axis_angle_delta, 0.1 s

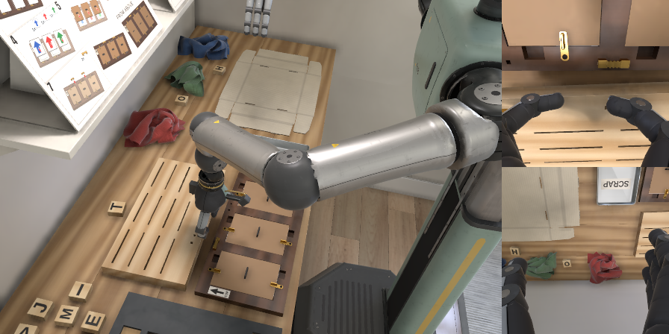R 530 -280 408, 0 0 -100, 0 100 0, 126, tips 0 -75 145, 23 74 147, 0 74 147, -23 74 147. L 563 173 52, 0 1 -100, 15 99 1, 41, tips 0 30 128, 23 -102 129, 0 -29 130, -23 -98 133. Base. Camera 413 912 963, 6 -73 -68, -99 -15 8

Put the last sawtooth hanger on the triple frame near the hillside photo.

right position: 0.1 -0.1 -0.1
left position: 1.4 -4.9 0.1; rotation: -0.34 -0.03 0.94 3.2; gripper: 4.2; thumb: 0.0 0.0 0.0; index: 0.0 0.0 0.0; middle: 0.0 0.0 0.0; ring: 0.0 -0.4 -0.4
base: 0.0 0.0 0.0
